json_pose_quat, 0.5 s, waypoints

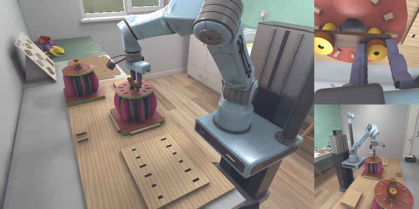R 441 -201 215, 0 0 -100, -33 94 0, 24. Base. Camera 677 475 540, -38 -76 -53, -89 45 0
{"arm": {"position": [0.441, -0.201, 0.215], "rotation": [0.002, 0.166, -0.986, 0.000], "gripper": 0.024}, "base": [0.000, 0.000, 0.000]}

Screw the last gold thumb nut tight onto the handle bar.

{"arm": {"position": [0.428, -0.199, 0.214], "rotation": [0.001, -0.342, -0.940, -0.001], "gripper": 0.021}}
